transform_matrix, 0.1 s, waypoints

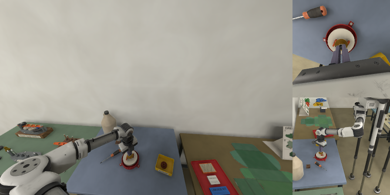R 659 109 86, 0 0 -100, 62 -78 0, 7. Base. Camera 261 -1 749, 87 -1 -49, -1 -100 0
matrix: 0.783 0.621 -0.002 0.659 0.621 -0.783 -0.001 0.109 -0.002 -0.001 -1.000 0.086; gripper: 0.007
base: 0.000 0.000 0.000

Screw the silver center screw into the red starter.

matrix: 0.989 0.147 -0.002 0.658 0.147 -0.989 0.000 0.110 -0.002 -0.001 -1.000 0.086; gripper: 0.000
